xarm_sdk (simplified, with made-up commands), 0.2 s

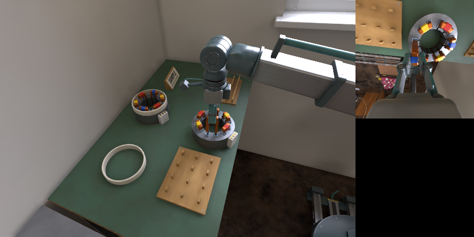R 769 -24 157, 0 0 -100, 18 -98 0, 19. Base. Camera 664 434 620, 33 -63 -70, -92 -38 -9
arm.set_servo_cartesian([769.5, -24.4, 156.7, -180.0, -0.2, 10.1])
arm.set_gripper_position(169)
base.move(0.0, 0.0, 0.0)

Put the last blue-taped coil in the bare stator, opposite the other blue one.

arm.set_servo_cartesian([769.2, -26.2, 152.6, -180.0, -0.2, 10.1])
arm.set_gripper_position(117)
base.move(0.0, 0.1, 0.0)
